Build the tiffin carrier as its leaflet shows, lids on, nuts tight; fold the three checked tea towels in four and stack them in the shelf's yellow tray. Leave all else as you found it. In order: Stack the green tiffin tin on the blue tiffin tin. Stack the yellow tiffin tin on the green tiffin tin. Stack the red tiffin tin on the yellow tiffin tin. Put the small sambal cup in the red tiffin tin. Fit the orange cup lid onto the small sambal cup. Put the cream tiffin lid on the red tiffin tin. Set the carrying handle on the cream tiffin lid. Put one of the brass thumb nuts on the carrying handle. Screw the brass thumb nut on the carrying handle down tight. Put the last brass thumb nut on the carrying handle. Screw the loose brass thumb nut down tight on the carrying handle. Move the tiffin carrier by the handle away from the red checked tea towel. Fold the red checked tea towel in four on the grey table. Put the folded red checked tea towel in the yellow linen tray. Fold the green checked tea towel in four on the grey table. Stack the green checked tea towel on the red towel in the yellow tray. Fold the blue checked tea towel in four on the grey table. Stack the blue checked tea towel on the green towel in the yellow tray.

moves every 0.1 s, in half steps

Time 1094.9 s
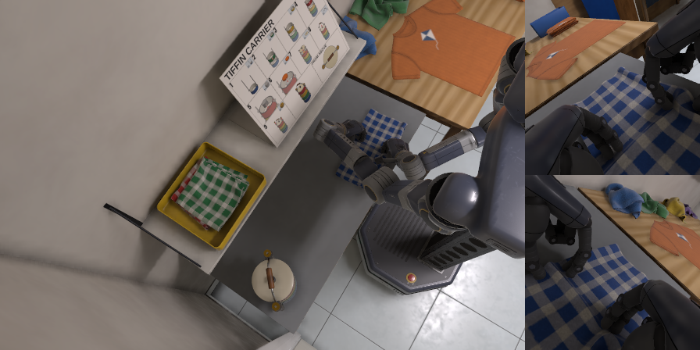C569 R571867399481598507509495599023t516525624i524562626m507565626r490540566l478539559e651809395 L545867415519597487426505433024t516474625i524435625m506435626r490460566l478461560e552797346

Rt499505500i499494500m500494500 Lt499495500i500504500m500506500
Rt499505500i499494500m499494500 Lt499495500i500504500m500506500
Rt499505500i500493500m499494500 Lt499495500i500505500m500506500
Rt500505500i500493499m499493499 Lt499495500i500505500m500506500
Rt500505500i500493499m500493499 Lt500494499i500505500m499506499
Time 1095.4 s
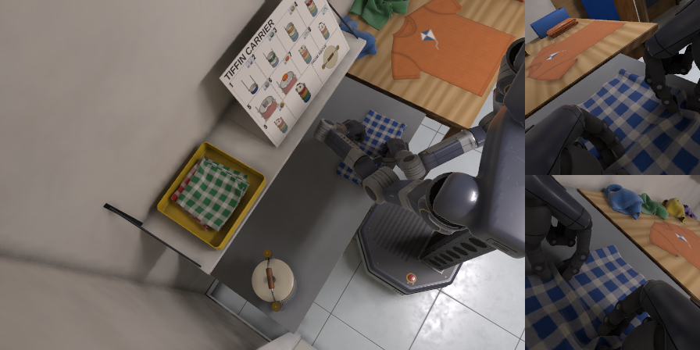C569 R571867399481598507509495599011t515531625i524554626m506560626r490540566l478539559e651809395 L545867415519597487425506434013t515468625i524440625m507441626r490460566l478461560e552797346

Rt500506500i500494499m500493499 Lt500494500i500505500m499507499
Rt500506499m500493499 Lt500495500i500505500m499507499
Rt500508499m500498499 Lt500496500i500505500
Rt500508499 Lt500494500i500506500m500500499
Lt500493499i500507499m500499499
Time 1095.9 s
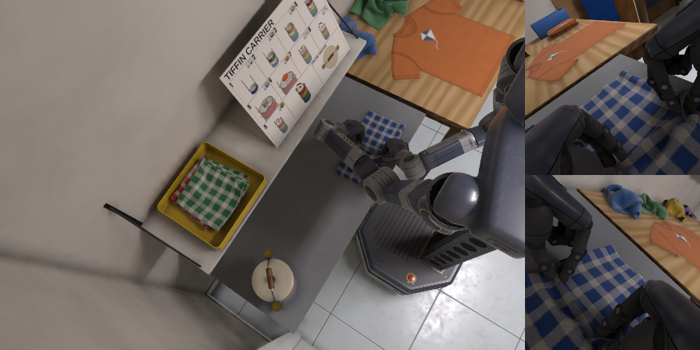C569 R571867399481598507509495599002t515535625i525550626m507555626r490540566l478539559e651809395 L545867415519597487425506434002t516463625i524447626m506447626r490460566l478461560e552797346

Rt500509497i497495498m499494498 Lt499491499i499507498
Rt501517494i496491497m499490497r500500497l501500498 Lt500490497i498506498m500506499l500500499
Rt502524490i495487495m499487494 Lt500481493i496509497m499510497r500500497l501500497
Rm499488494r500500497l501501497 Lt502473489i495513495m499514494
Rr500500497 Lr500500497
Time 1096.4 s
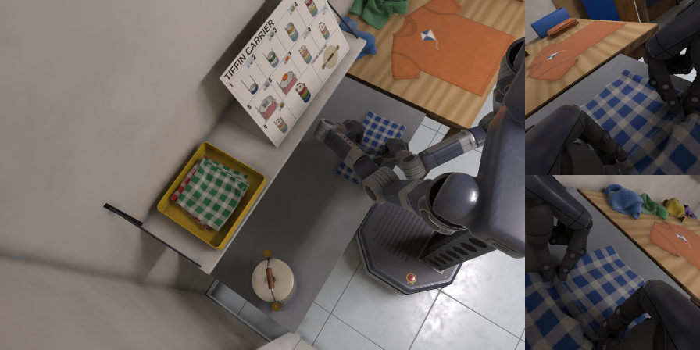C569 R571867399481598507509495599000t516537625i524550626m508552625r490540563l479540557e651809395 L545867415519597487426506433000t516463626i524448626m507448626r490460564l479461558e552797346

Rl500500498 Lt502472489r500500497l501499497
Rr500500497l500500498 L501506497i497514494m497511494
Rr500500497l500500498 Lr500500497
R503504498i496487495l500501498 Lr500500497l500500498
Rr500501497l500501498 Ll500500498
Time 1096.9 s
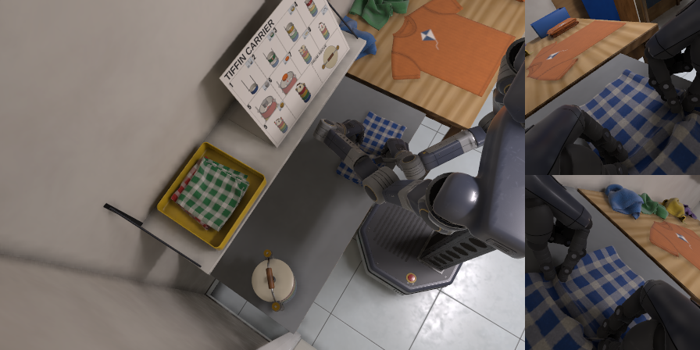C569 R571867399481598507509495599000t516537625i525549625m508552625r490540559l479540554e651809395 L545867415519597487426506433000t516462626i525448626m509448625r490460560l479460554e552797346

Rm498489495l500501498 Lr500499497l500500498
R503506498l500501498 L502508496l500499498
Rt501524490r500501499
Lr499499499
Rr499501499 Ll500499499
Rr499501499 Lr500499499
Lr500498499
hold
Rr500501500
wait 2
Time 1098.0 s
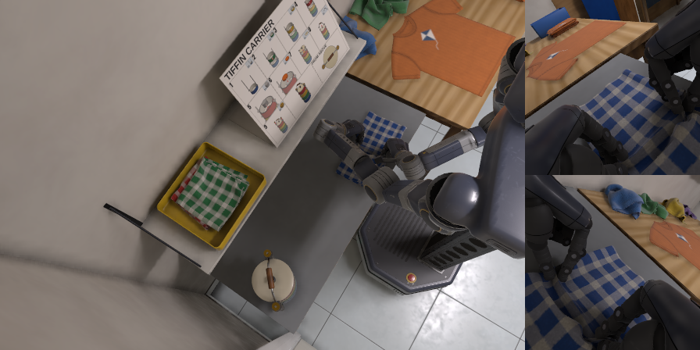C569 R571867400481598507509495599000t516537625i526548625m508551625r490543556l478542551e651809395 L545867415519597487426506433000t517462626i525448626m509448625r490457556l478458551e552797346

R506494498499496498500 L501496494500498500500
R506482498499494498500 L500484493500494500500
R506472501500492500500m497489494 L500472493500492500500
R507464503501492502500 L501464494500490500500
R508464502500492500500 L502462492500490500500
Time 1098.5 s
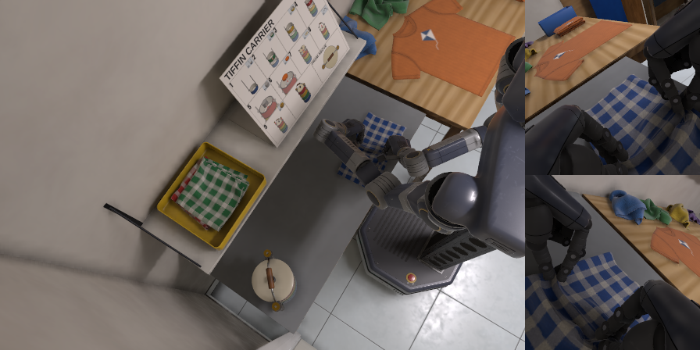C569 R572862400481598506504495600000t515537625i526547624m506550625r490543556l478542551e655808394 L545862414520597488430506429000t516462626i525448626m509448626r490457556l478458551e555801341

R506464501500490500500 L500464493500492500500
R504468502500492500500 L500468493500492500500
R504474502502494499500 L501474494500494500500
R504484502 L501484497500496500500
hold
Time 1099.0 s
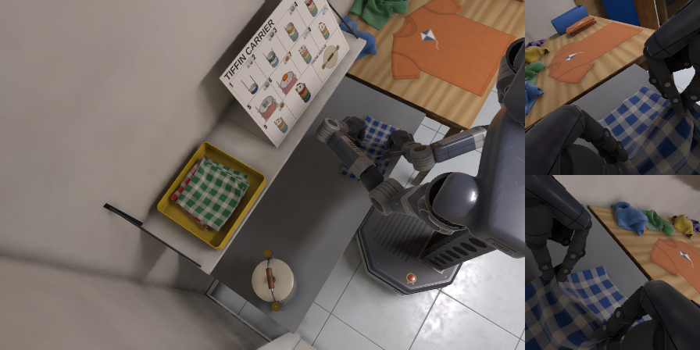C569 R573854401481598505497495600000t515537625i526547624m506550625r490543556l478542551e659807393 L545854413521597489434506425000t516462626i525448626m509448626r490457556l478458551e557803338

hold
hold
R501500497
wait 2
L500498500
hold
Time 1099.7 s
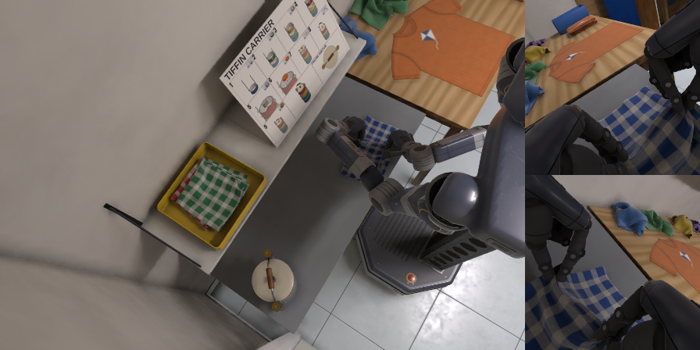C569 R573854401481598505497495600000t515537625i526547624m506550625r490543556l478542551e659807393 L545854413521597489435506425000t516462626i525448626m509448626r490457556l478458551e557803338

hold
L502500499
R502498499500498500500 L502498499
R504492499500496500500 L501490494500496500500
R506486501500492500500 L502482492500490500500
R507478503500486500500 L501474487500486500500
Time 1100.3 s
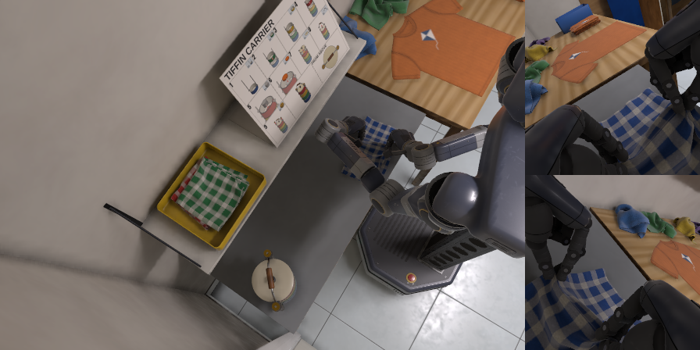C569 R573852401481598504494495600000t515537625i526547624m506550625r490543556l478542551e660806393 L545852412521597490437506422000t516462626i525448626m509448626r490457556l478458551e558804336

R508472504500484500500 L502468484500484500500
R508468504501484502500 L503466483500482500500
R508468504501482502500 L503468486500480500500
R508470504500482500500 L503468486500480500500
R506472506500482500500 L503468486500480500500
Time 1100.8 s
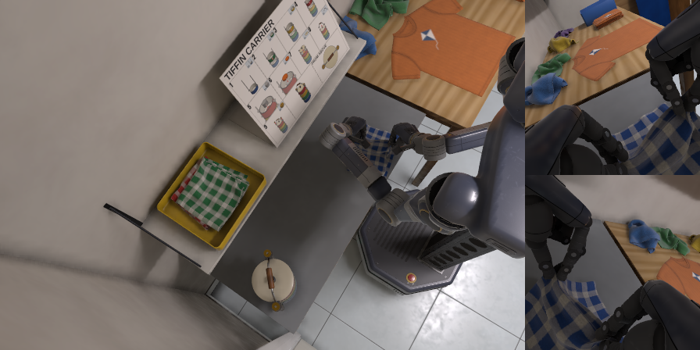C569 R575844402480598501478495597000t514538625i526546624m506550625r490543556l478542551e668803391 L545843409522597494452506412000t516462626i525448626m509448626r490457556l478458551e563807330

R504472507500482500500 L500470486500480500500
R504474507500482500500 L500472486500480500500
R502476506500482500500 L500474486500480500500
R500476507500482500500 L500474486500480500500
R500474507500482500500 L500474486498480501500
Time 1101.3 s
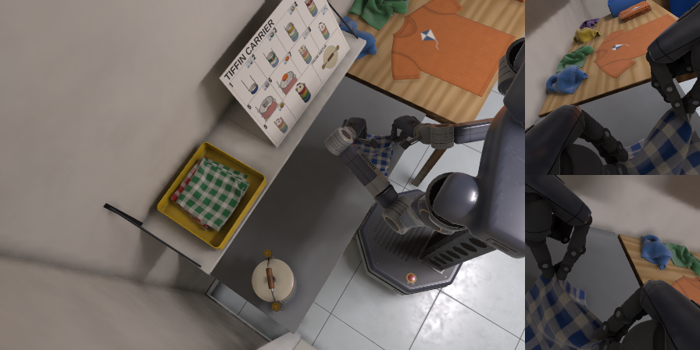C569 R575837404481598497461495592000t514538625i526546624m506550625r490543556l478542551e673800391 L545836405523597499470506405000t516462626i525448626m509448626r490457556l478458551e567809324

R500476507500482500500 L500474486498480501500
R500476507501482502500 L500474486500480500500
R500476507501480502500 L500476486502480499500
R500478507500480500500 L498478487502480499500
R497478509500482500500 L498480487500480500500
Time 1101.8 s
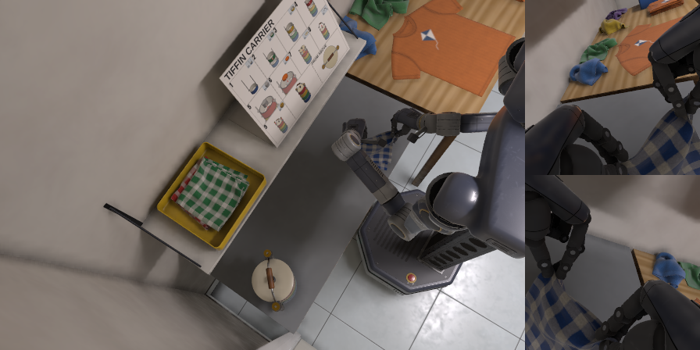C569 R575831407481598493445495583000t514538625i526546624m506550625r490543556l478542551e677798391 L545829402523597503489506401000t516462626i525448626m509448626r490457556l478458551e571810319

R495478511501482502500 L498480489500480500500
R493480512499482503500 L498482489503480501500
R491482511499482503500 L498482489503480501500
R489480512501482504500 L497484488500480500500
R489480512501482504500 L498484489500480500500
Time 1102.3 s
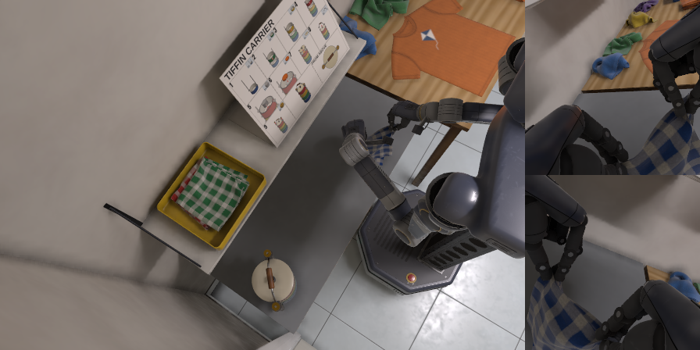C569 R572826410480598490431494572000t514538625i526546624m506550625r490543556l478542551e676798392 L544824399522597509509507401000t516462626i525448626m509448626r490457556l478458551e574811314

R489480512501482504500 L498484489503480501500
R489482512499482503500 L498482489503480501500
R489484512499482503500 L498484489503480501500
R486486512499482503500 L497486492501480502500
R485488510498482504500 L497490492501480502500
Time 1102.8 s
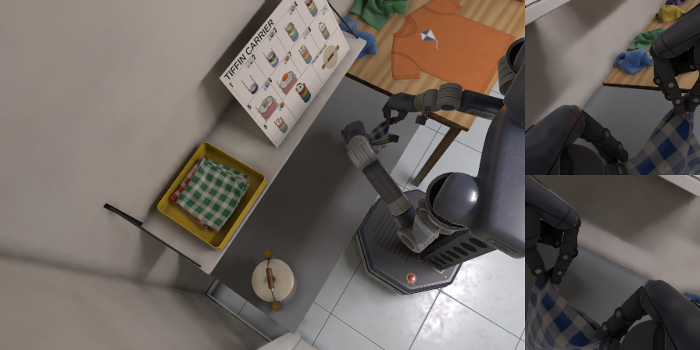C569 R568821414479597486420492559000t514538625i526546624m506550625r490543556l478542551e672801392 L542820397519597515528509404000t516462626i525448626m509448626r490457556l478458551e577811310

R483488511498482504500 L497490492503482501500
R483490511501482504500 L497490492503482501500i495513495
R482490509501484504500 L497490495503482501500
R481490510499484503500 L497490495501482502500
R481490510499484503500 L497492492501480502500i497513495
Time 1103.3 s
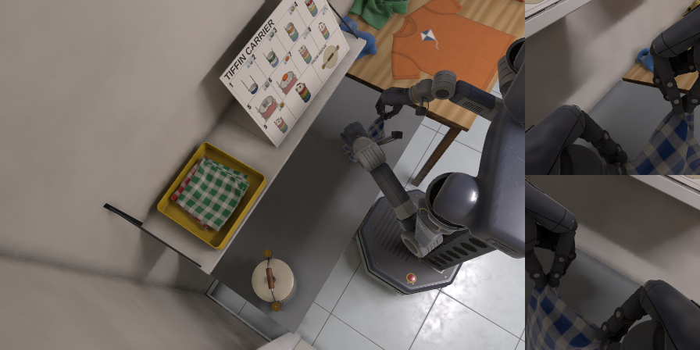C569 R563818416479596482412489547000t514538625i526546624m506550625r490543556l478542551e664805393 L541818396516597520543511410000t515463626i523449626m509448625r490457556l478458551e580811306

R481490510499484506500 L497492492504480502500
R481490510498484504500 L497492495504482502500
R482490509499484503500 L497492495501482502500t502471489m496512494
R486492507499486503500 L497492495501484502500i495512495
R489494505499490503500 L499494496503490501500
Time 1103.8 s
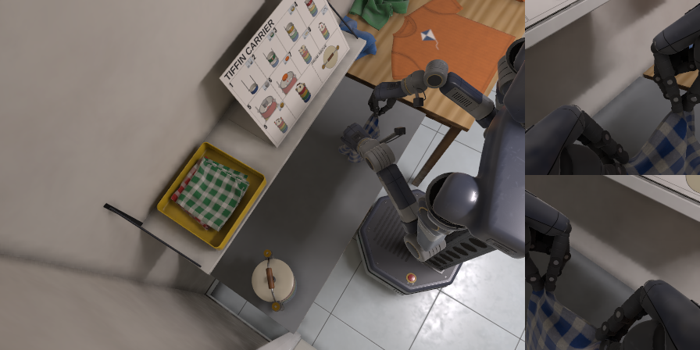C569 R557816420479595477406487531000t514538625i526546624m506550625r490543556l478542551e653809393 L539816395510597524559514420000t515462626i525450626m503450625r490457556l478458551e581810303

R497496502 L502496496500496500500
L502498496500498500500
R502498499
hold
hold
